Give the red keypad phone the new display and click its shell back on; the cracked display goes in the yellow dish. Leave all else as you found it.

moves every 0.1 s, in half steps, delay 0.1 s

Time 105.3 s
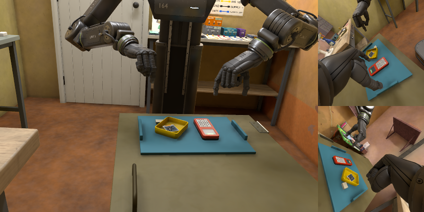C522 R497549421526586456563451440000t518537568i515540604m505537563r491534556l481533550e423535509 L552552414500600500599500514048t513502604i512419605m505463562r492466555l482467550e623514470

hold
hold
hold
hold
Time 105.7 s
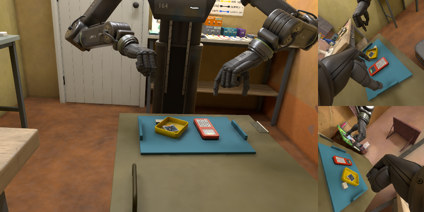C522 R497549421526586456563451440000t518537568i515540604m505537563r491534556l481533550e423535509 L552552414500600500599500514048t513502604i512419605m505463562r492466555l482467550e623514470

done
